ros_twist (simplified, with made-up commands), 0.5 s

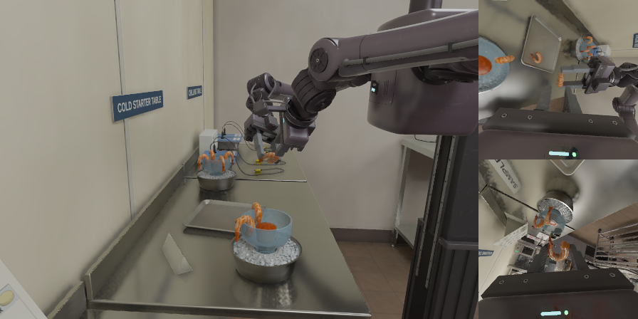R 421 35 233, -14 79 -59, -83 -42 -37, 45. L 398 101 275, 23 -70 -67, 4 -69 73, 26. Base. Camera 453 862 435, 6 -97 -25, -100 -6 2

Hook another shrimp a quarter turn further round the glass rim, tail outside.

right_twist: {linear: {x: -0.011, y: 0.007, z: 0.012}, angular: {x: 0.08, y: -0.03, z: 0.06}}
right_gripper: {position: 0.043}
left_twist: {linear: {x: -0.004, y: -0.009, z: 0.007}, angular: {x: -0.09, y: 0.00, z: -0.04}}
left_gripper: {position: 0.026}
cmd_vel: {linear: {x: 0.000, y: 0.000}, angular: {z: 0.000}}
